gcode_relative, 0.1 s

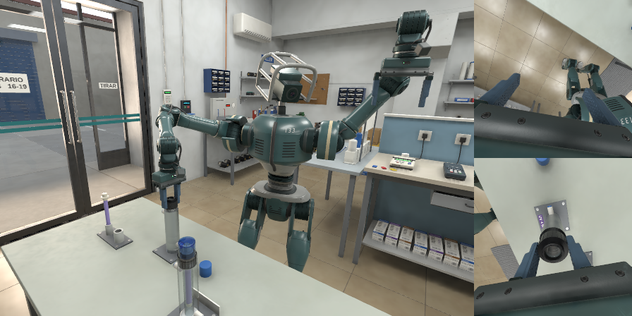R 481 -278 202, 0 0 -100, 97 -24 0, 46. L 272 396 570, 0 0 -100, 0 -100 0, 110. Base. Camera 1137 246 593, -89 -37 -26, -39 92 2

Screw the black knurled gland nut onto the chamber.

T1 G91 G1 X0.0 Y0.0 Z0.0 A0.0 B0.0 C-6.2 S38.9
